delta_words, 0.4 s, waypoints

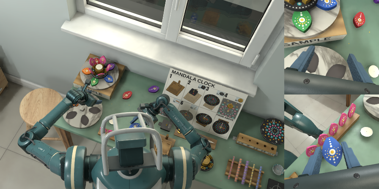R 72 1656 755, -64 67 -38, -51 0 86, 43. L -151 1673 929, 42 79 45, 73 0 -68, 73. Base. Camera 1759, 6 87 50, 100 -7 0

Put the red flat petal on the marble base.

R right 0 close 11 L right 152 down 12 away 44 tipnear 15 cw 6 tipleft 15 B500500500
